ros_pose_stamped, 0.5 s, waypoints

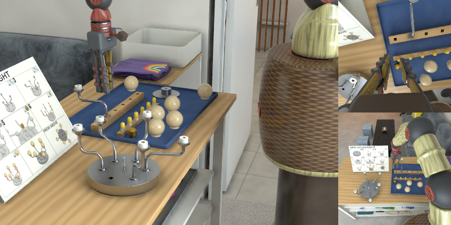R 690 -24 1031, -5 3 -100, -46 -89 0, 26. Base. Camera 436 1673 1602, 3 -93 -36, -100 -3 0
pose: {position: {x: 0.6898, y: -0.0239, z: 1.0311}, orientation: {x: -0.971, y: 0.237, z: 0.026, w: 0.008}}
gripper: {position: 0.0260}
base: {forward: 0.0000, left: 0.0000, turn_left: 0.000}

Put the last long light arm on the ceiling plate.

pose: {position: {x: 0.7081, y: -0.1079, z: 0.9961}, orientation: {x: -0.984, y: 0.174, z: 0.030, w: 0.006}}
base: {forward: 0.0001, left: 0.0000, turn_left: 0.000}
